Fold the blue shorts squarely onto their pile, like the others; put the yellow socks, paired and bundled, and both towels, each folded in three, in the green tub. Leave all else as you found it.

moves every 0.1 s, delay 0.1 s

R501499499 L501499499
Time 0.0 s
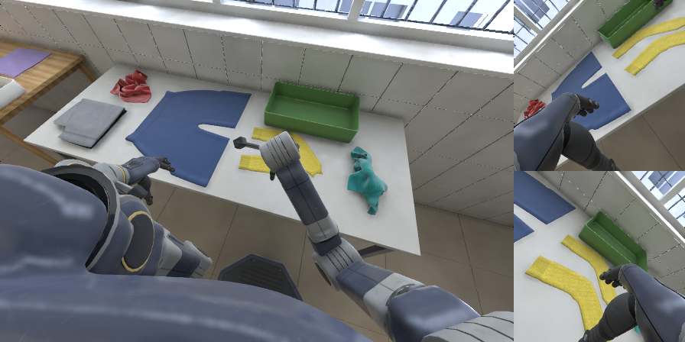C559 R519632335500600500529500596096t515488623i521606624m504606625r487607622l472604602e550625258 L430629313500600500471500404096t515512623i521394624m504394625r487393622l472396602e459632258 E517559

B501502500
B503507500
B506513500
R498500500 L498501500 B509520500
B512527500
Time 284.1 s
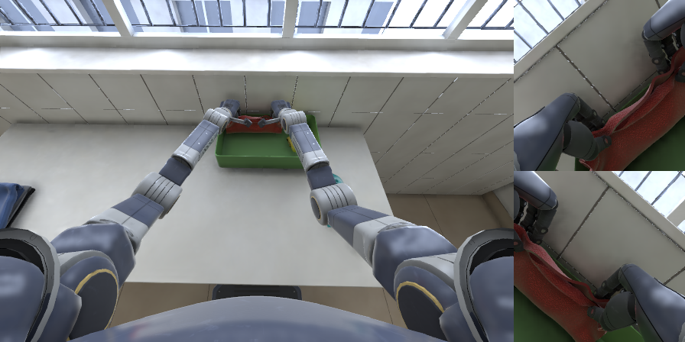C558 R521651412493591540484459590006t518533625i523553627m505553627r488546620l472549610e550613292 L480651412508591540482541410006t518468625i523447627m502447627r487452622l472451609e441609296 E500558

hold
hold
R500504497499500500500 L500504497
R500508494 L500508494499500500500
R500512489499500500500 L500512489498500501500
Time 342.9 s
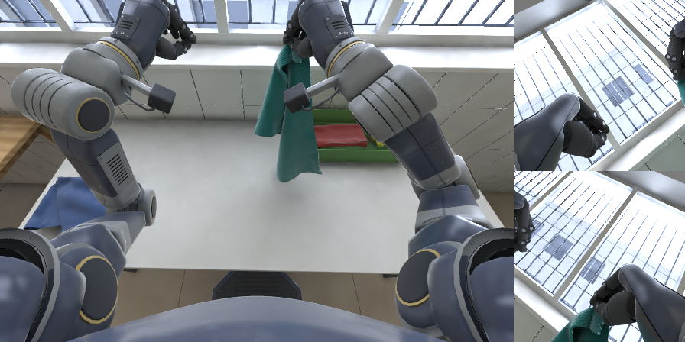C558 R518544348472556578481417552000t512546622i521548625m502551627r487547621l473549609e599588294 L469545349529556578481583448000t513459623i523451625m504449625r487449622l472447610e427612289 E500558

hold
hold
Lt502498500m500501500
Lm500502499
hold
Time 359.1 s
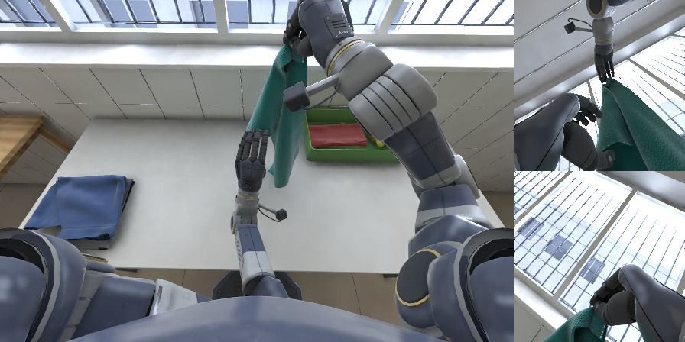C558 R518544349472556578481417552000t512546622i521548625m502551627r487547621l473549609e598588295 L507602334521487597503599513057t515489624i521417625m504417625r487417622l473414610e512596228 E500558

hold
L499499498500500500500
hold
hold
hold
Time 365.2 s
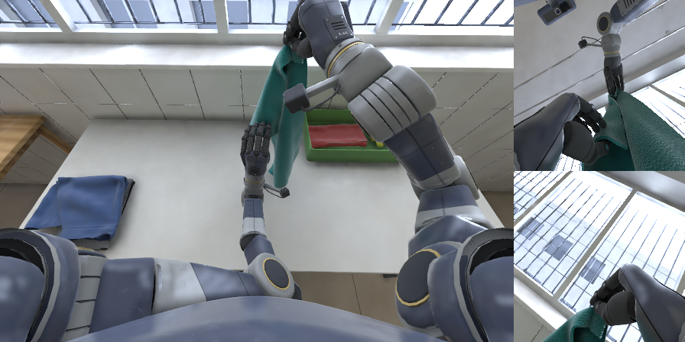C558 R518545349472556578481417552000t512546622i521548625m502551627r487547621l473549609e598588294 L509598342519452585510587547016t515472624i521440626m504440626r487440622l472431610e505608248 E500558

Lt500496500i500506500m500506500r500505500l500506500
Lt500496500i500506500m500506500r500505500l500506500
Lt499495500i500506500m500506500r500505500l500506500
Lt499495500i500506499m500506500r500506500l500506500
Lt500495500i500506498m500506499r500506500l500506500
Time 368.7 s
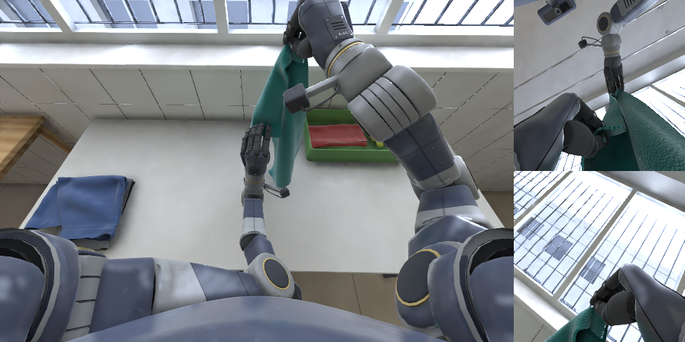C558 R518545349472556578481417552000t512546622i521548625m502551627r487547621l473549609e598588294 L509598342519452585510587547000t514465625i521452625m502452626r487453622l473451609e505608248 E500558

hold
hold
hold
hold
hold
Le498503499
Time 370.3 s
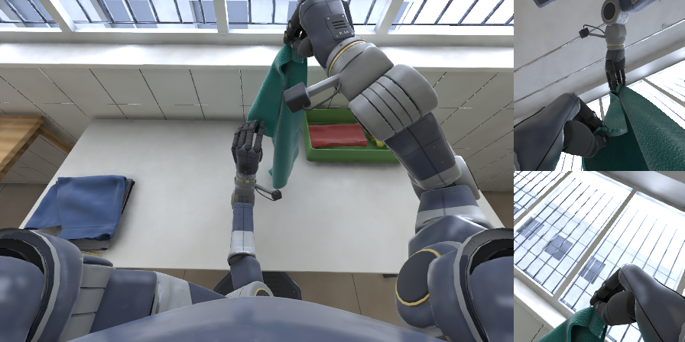C558 R519544349472556578481417552000t512546622i521548625m502551627r487547621l473549609e598588294 L503594342525464590509593535000t514465625i521452625m502452626r487453622l473451609e497615236 E500558

R500500502 L479486499489505504500
R500499503 L478485501490506504500
R500499504 L477485503490507503500
R500499505 L477484506490507503500
R500500506 L478483508490507504500
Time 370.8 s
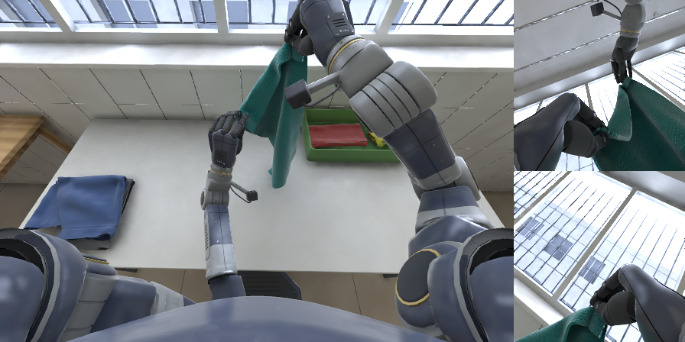C558 R519544351472556578481417552000t512546622i521548625m502551627r487547621l473549609e599589294 L492587343538486591505599514000t515464625i521452625m502452626r487453622l473451609e490620228 E500558

R500499508 L478483510490507504500e454523511
R500499509 L479481511490507503500e436525515
R500499509 L481481510490506503500e420522518
R499499507 L486485509491504502500e410513518
R499499506499501499500 L490488508492503501500e414501519
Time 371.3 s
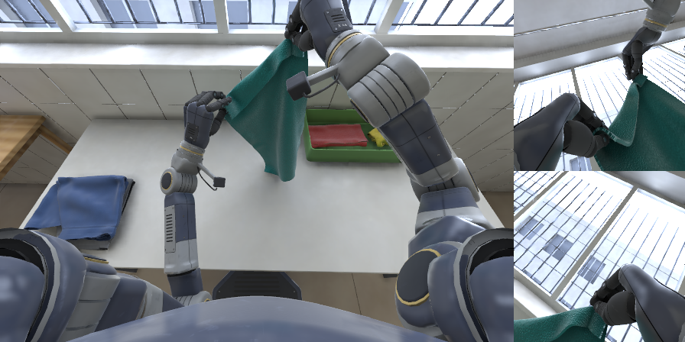C558 R520545356472556578481417553000t512546622i521548625m502551627r487547621l473549609e599589294 L482578349550506586498600494000t515464625i521451625m502452626r487453622l473451609e459632235 E500558

R500499506 L492489507493503500500e430492520
R501499507 L492487508493502500500e440486523
R502499508 L491485511493502500500
R501499509499500500500 L491482512493503500500
R500499511 L491482513492503500500
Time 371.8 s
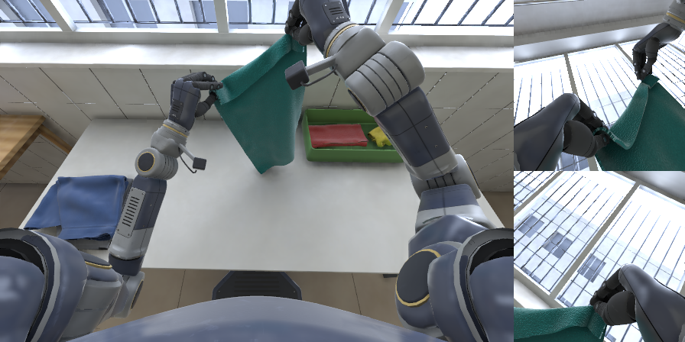C558 R520544360473557578481418554000t512546622i521548625m502551627r487547621l473549609e599588295 L477572355555519581496598479000t515464625i521451625m502452626r487453622l473451609e419626248 E500558

R500499512499501500500 L490482515491503501500
R501499512 L492481516491503501500
R502499514 L493479519490503500500
R503499516499501499500e500493504 L495478521490503500500
R502499517e499491505 L496477522491502500500
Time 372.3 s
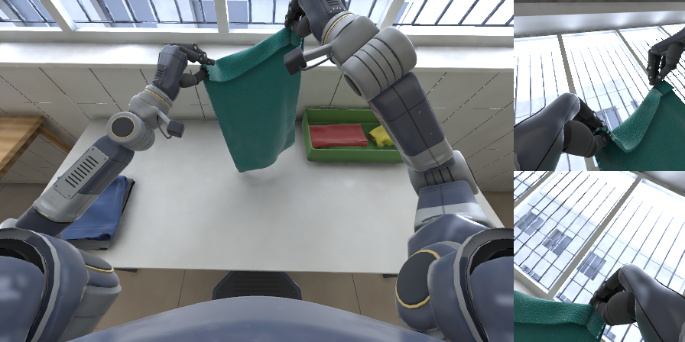C558 R521545368474558577481419555000t512546622i521548625m502551627r487547621l473549609e598586296 L473562364560533573494593463000t515464625i521451625m502452626r487453622l473451609e387593265 E500558

R501499518 L497478522491501498500e490439520
R501499519499500500500 L497479522491501498500e496441518
R501499519 L497479523492501498500e502448516
R501499520499501500500 L498480524492501498500
R501499520 L498481524492500498500
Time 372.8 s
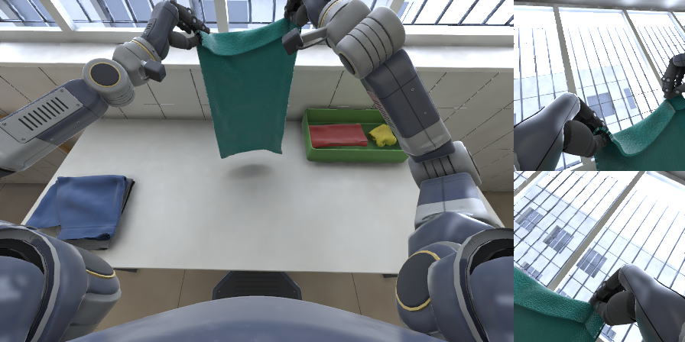C558 R521545379475560576481420557000t512546622i521548625m502551627r487547621l473549609e597582299 L471551377564543564495585447000t515464625i521451625m502452626r487453622l473451609e382560276 E500558

R501500516499501500500 L498484519493500498500
R501499510 L499488512495500499500
R500498503 L500494505
hold
hold
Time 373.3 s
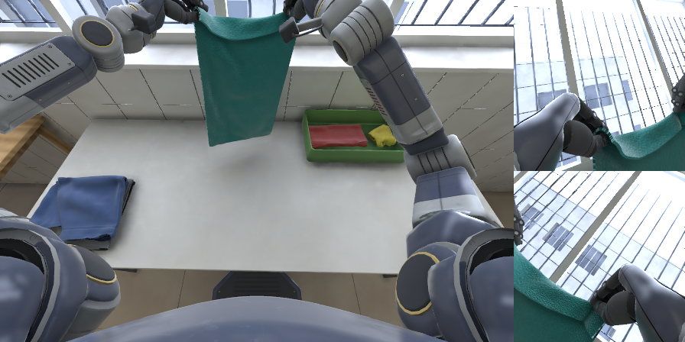C558 R521545386476562575482421559000t512546622i521548625m502551627r487547621l473549609e594581301 L470545386565549558496579438000t515464625i521451625m502452626r487453622l473451609e386547280 E500558

hold
R501500499
hold
R501500499
L502499498
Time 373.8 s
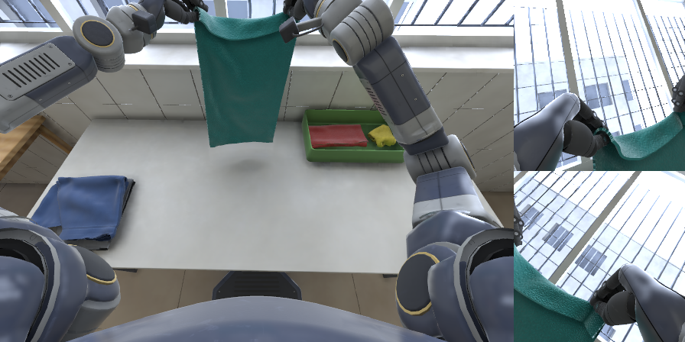C558 R521545386476562575482421559000t512546622i521548625m502551627r487547621l473549609e594581301 L470545386565548558496579439000t515464625i521451625m502452626r487453622l473451609e386547281 E500558

hold
hold
hold
hold
hold
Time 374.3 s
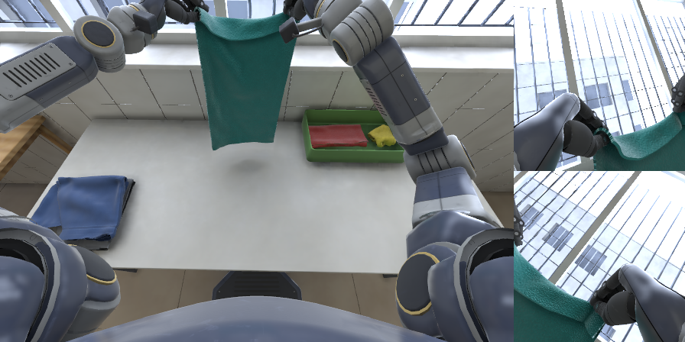C558 R521545386476562575482421559000t512546622i521548625m502551627r487547621l473549609e594581301 L470545386565548558496579439000t515464625i521451625m502452626r487453622l473451609e386547281 E500558

hold
hold
hold
hold
hold
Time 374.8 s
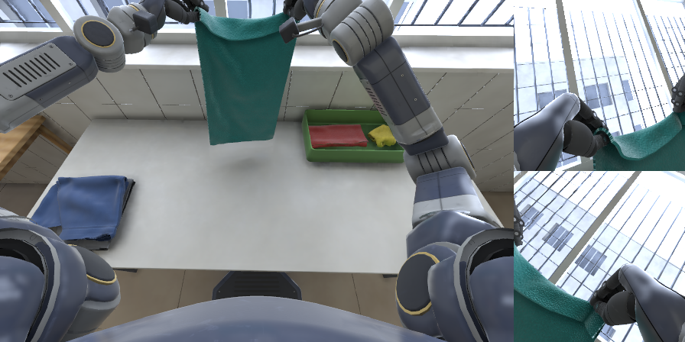C558 R521545386476562575482421559000t512546622i521548625m502551627r487547621l473549609e594581301 L470545386565548559496579439000t515464625i521451625m502452626r487453622l473451609e386547281 E500558

hold
hold
hold
hold
hold
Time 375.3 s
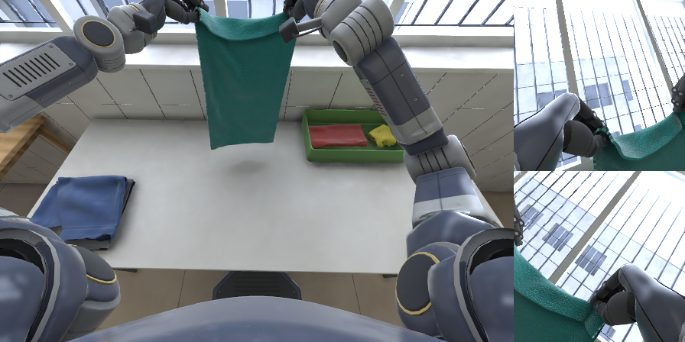C558 R521545386476562575482421559000t512546622i521548625m502551627r487547621l473549609e594581301 L470545386565548558497579439000t515464625i521451625m502452626r487453622l473451609e386547281 E500558

hold
hold
hold
hold
hold
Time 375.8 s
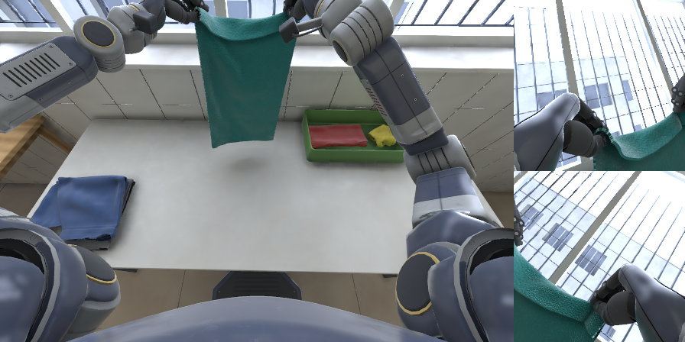C558 R521545386476562575482421559000t512546622i521548625m502551627r487547621l473549609e594581301 L470545386565548558496579439000t515464625i521451625m502452626r487453622l473451609e386547281 E500558

hold
hold
hold
hold
hold
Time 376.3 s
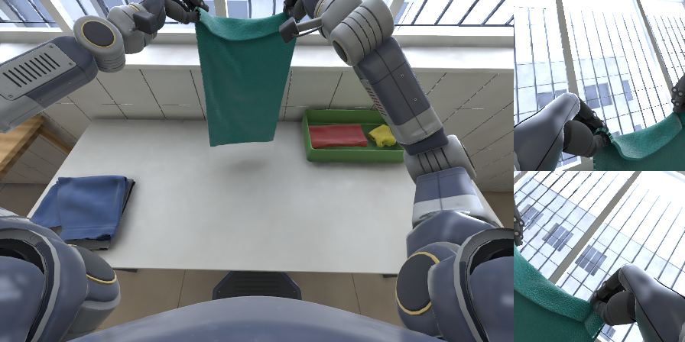C558 R521545386476562575482421559000t512546622i521548625m502551627r487547621l473549609e594581301 L470545386565548558496579439000t515464625i521451625m502452626r487453622l473451609e386547281 E500558

hold
hold
hold
hold
hold
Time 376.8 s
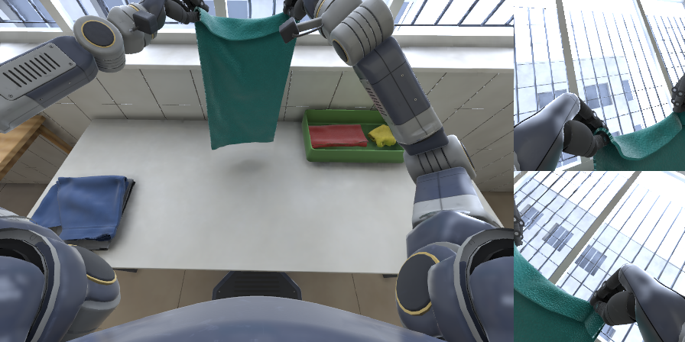C558 R521545386476562575482421559000t512546622i521548625m502551627r487547621l473549609e594581301 L470545386565548558496579439000t515464625i521451625m502452626r487453622l473451609e386547281 E500558

hold
hold
hold
hold
hold
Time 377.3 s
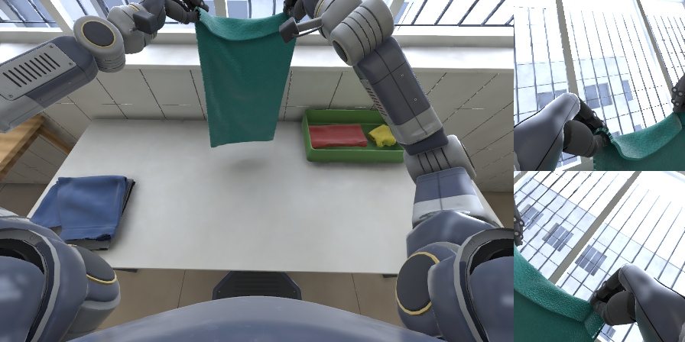C558 R521545386476562575482421559000t512546622i521548625m502551627r487547621l473549609e594581301 L470545386565548558496579439000t515464625i521451625m502452626r487453622l473451609e386547281 E500558

hold
hold
hold
hold
hold
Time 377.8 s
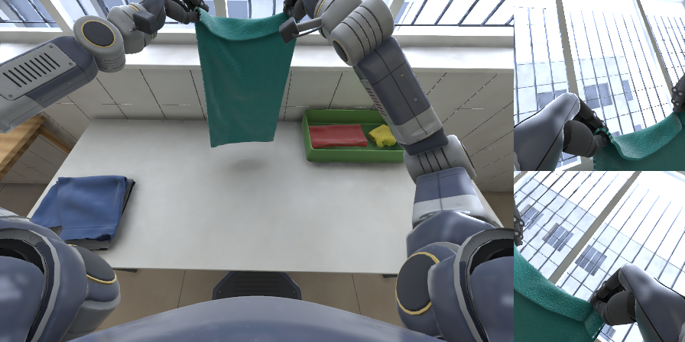C558 R521545386476562575482421559000t512546622i521548625m502551627r487547621l473549609e594581301 L470545386565548558496579439000t515464625i521451625m502452626r487453622l473451609e386547281 E500558

hold
hold
hold
hold
hold
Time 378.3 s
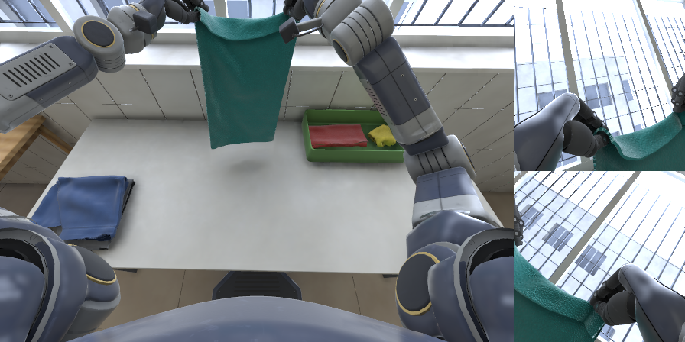C558 R521545386476562575482421559000t512546622i521548625m502551627r487547621l473549609e594581301 L470545386565548558496579439000t515464625i521451625m502452626r487453622l473451609e386547281 E500558

hold
hold
hold
hold
hold
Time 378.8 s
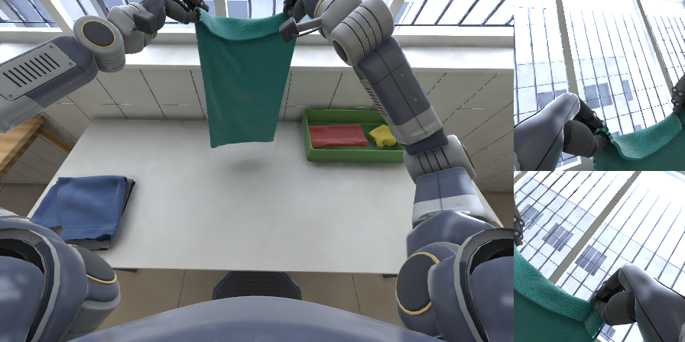C558 R521545386476562575482421559000t512546622i521548625m502551627r487547621l473549609e594581301 L470545386565548558496579439000t515464625i521451625m502452626r487453622l473451609e386547281 E500558

hold
hold
hold
R501502507 L500501507500503501500
R500504516499500499500 L500503516500506503500
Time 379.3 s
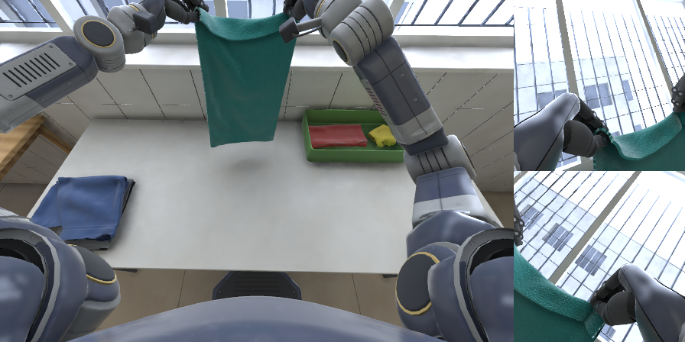C558 R521545387476561575482421559000t512546622i521548625m502551627r487547621l473549609e594581301 L470545386565549558496579439000t515464625i521451625m502452626r487453622l473451609e386547281 E500558

R499508524 L499507523499508504500
R499510525499500499500 L499510524499510505500e519538525
R500512518498500500500 L499512518500511506500
R501513509498500500500 L499513509500511506500
R501515499498500499500 L500514499501511507500
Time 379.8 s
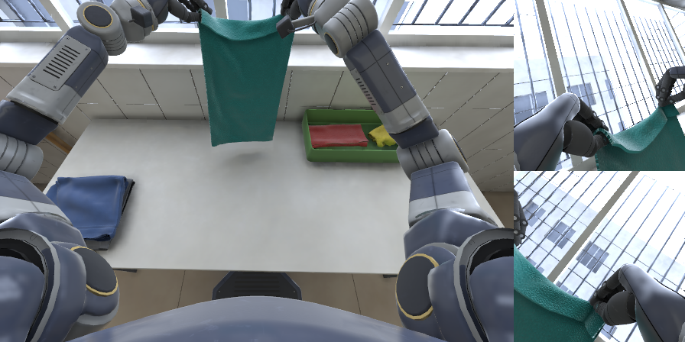C558 R521551398477564573481423561000t512546622i521548625m502551627r487547621l473549609e591580303 L470550397570555545478577440000t516464625i521451625m502452626r487453622l473451609e394564291 E500558

R501517492e503509494 L501516492501511507500
R501518488498500500500 L501517489501510506500
R501517485498500500500 L502516486501508506500
R501515480498500499500 L501515481500505504500
R501512475498500499500 L501512475499502502500
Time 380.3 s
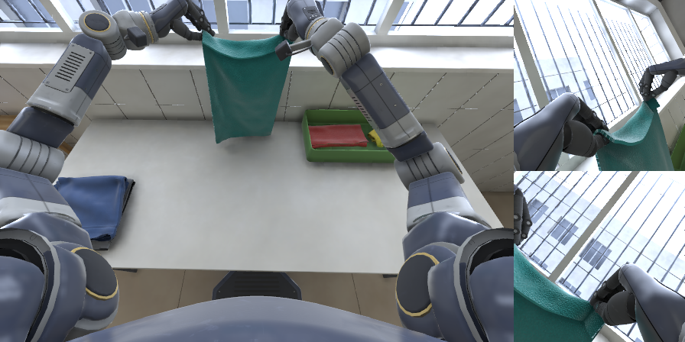C558 R521561393477567571480426564000t512546622i521548625m502551627r487547621l473549609e592586300 L470561392570563534459574447000t516463625i521451625m502452626r487453622l473451609e397570294 E500558

R501511470 L501511469498500501500e483504479
R501511467498500499500 L501510467
R501513469497500499500e507511488 L501512469499500502500
R501515474497500499500e505511488 L502515473498500502500
R501518477497500499500e503513487 L502518476497500502500
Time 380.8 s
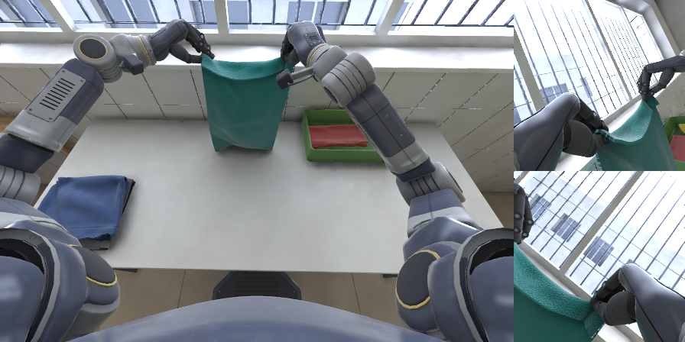C558 R522568378478570568479428566000t512546622i521548625m502551627r487547621l473549609e596594294 L471568377568566532457572445000t516463625i521451625m502452626r487453622l473451609e389573283 E500558

R501519477497501499500e502514487 L502519478497501502500
R501520477497501499500 L501520478497501502500
R501521478497500499500 L501521477498500502500
R501522478497500499500 L501521477498500502500
R501521478497501499500 L502521478497500502500e494502485
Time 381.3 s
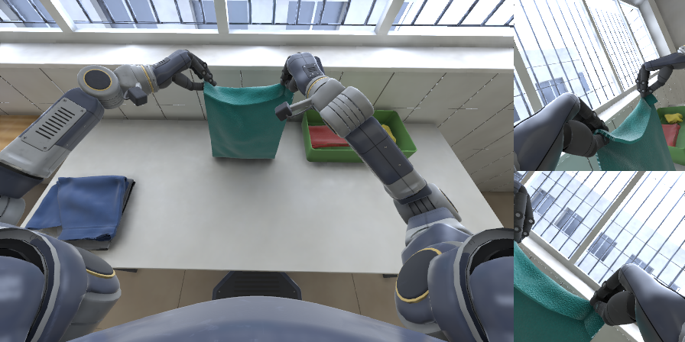C558 R522579366480574565478432570000t512546622i521548625m502551626r487547621l473549609e597603285 L471579364566569529454568442000t516463625i521451625m502452626r487453622l473451609e384577273 E500558

R501520478496501499500 L502520478497500503500e494499486
R501520478495500499500 L501520477497501503500e494499485
R501520477495500498500 L501520477496501503500e495499486
R501519479496500498500 L502518479496500503500e495498487
R501511487 L501510486e497499492
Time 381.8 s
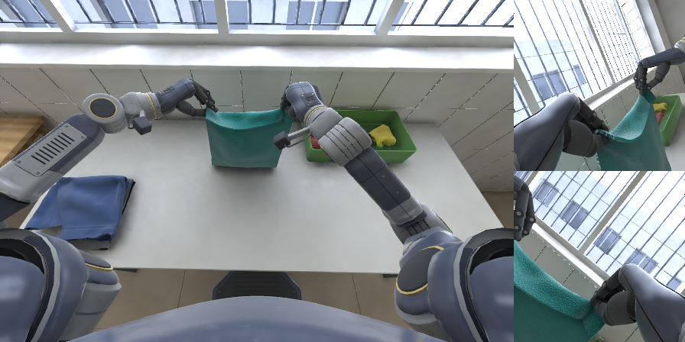C558 R522591354482579559477438575000t512546622i521548625m502550626r487547621l473549609e596611275 L471591353563574524451562438000t516463625i521451625m502452626r487453622l473451609e381578264 E500558

R500503495499500500500 Le499499498
R500500499 L501500499
L501500500
hold
hold
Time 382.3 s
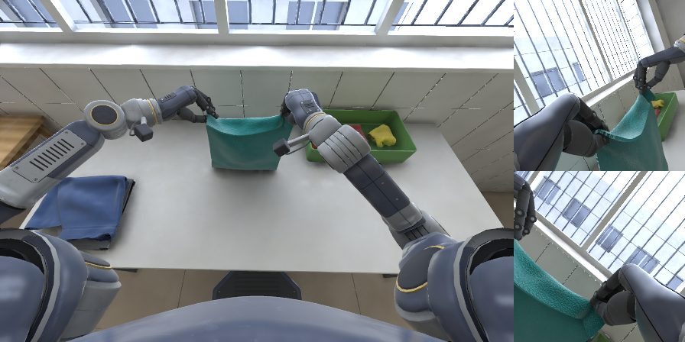C558 R522593352483580558477440576000t512546622i521548625m502550626r487547621l473549609e595613272 L471593351562575523451560437000t516463625i521451625m502452626r487453622l473451609e380577262 E500558

hold
R501499498
hold
hold
hold
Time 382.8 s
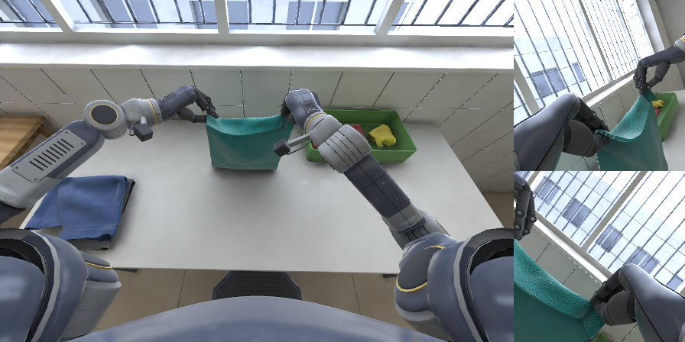C558 R522593352483580558477440576000t512546622i521548625m502550626r487547621l473549609e596613273 L471593351562575523451560437000t516463625i521451625m502452626r487453622l473451609e380577262 E500558

Le502506501
L501498498e505517500
Le509526499
Le512530500
Le515532501
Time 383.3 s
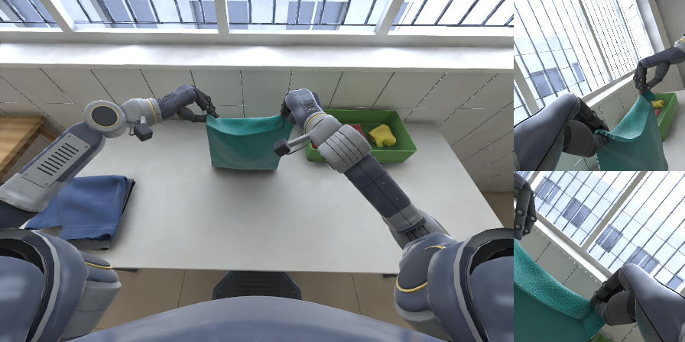C558 R522593352483580558477440576000t512546622i521548625m502550626r487547621l473549609e596613273 L472593350562575523451560437000t516463625i521451625m502452626r487453622l473451609e382584261 E500558

Le517532501
Le520532502
Le522531503
Le524529504
L500499499e525528505
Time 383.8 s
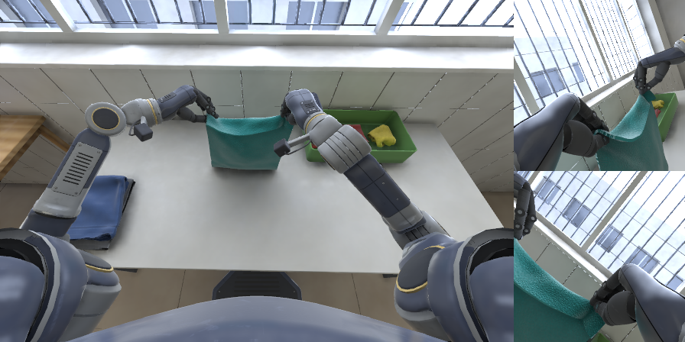C558 R522593352483580558477440576000t512546622i521548625m502550626r487547621l473549609e595613273 L471593351562575523451560437000t516463625i521451625m502452626r487453622l473451609e392602261 E500558

Le527526506
Le528523506
Le528520507
Le527518507
Le527515508
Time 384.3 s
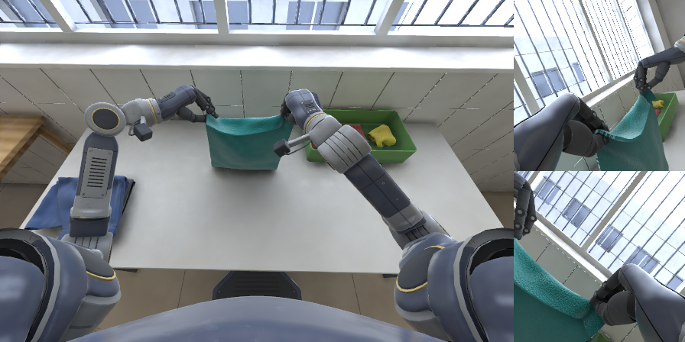C558 R522593352483580558477440576000t512546622i521548625m502550626r487547621l473549609e595613272 L471593351562575523451560437000t516463625i521451625m502452626r487453622l473451609e407615264 E500558

Le527513508
Le526511508
Le525509508
Le524507508
Le524506508
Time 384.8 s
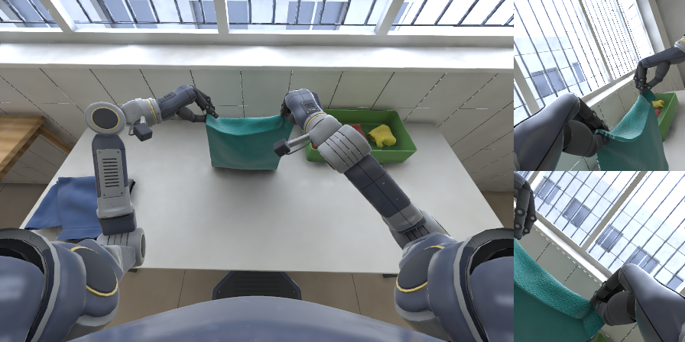C558 R522593352483580558477440576000t512546622i521548625m502550626r487547621l473549609e595613273 L471593350562575523451560437000t516463625i521451625m502452626r487453622l473451609e421623268 E500558

Le523505508
Le522503508
Le521502508
R500504494499500500500 L500504494499500501500e518504501
R500512485497500499500 L501513485498500502500
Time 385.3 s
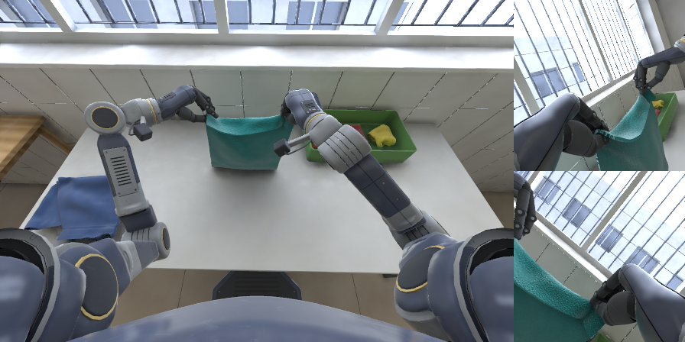C558 R522593352483580558477440576000t512546622i521548625m502550626r487547621l473549609e595613272 L471593350562575523451560437000t516463625i521451625m502452626r487453622l473451609e434625271 E500558

R500518478496500499500e499510481 L501518479497500503500
R500519476496501499500e498511478 L500519477497500503500
R501520477496501499500e497511476 L501520476497500503500
R501520477496500498500 L501520477496500502500
R501520478496500498500 L501520478496501502500
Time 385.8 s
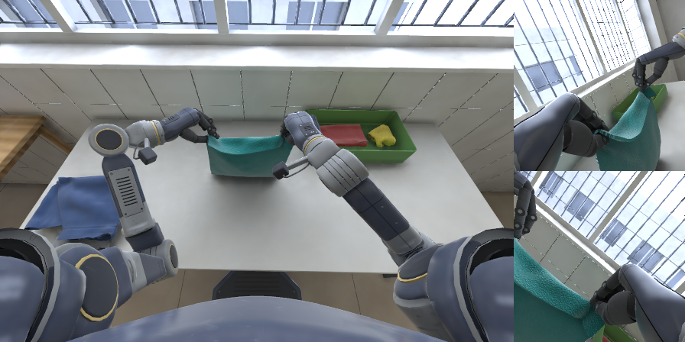C558 R523604341485584552477446581000t512547622i521547624m502548625r487547621l473549609e594618262 L472603339558579519448554434000t516463625i521451625m502452626r487453622l473451609e440630261 E500558

R500520478495500499500i498483492 L501520478497501503500
R500520477495500499500 L501519477497500503500
R501520477496500498500t506518491i498487494m502495496r500502500l500501500 L501519477496500503500
R501520477495500498500t505510496i499495497m502497497r500504500l500504500 L501519477496500503500
R501520477494501498500t505511496i499495497 L501519477496500504500
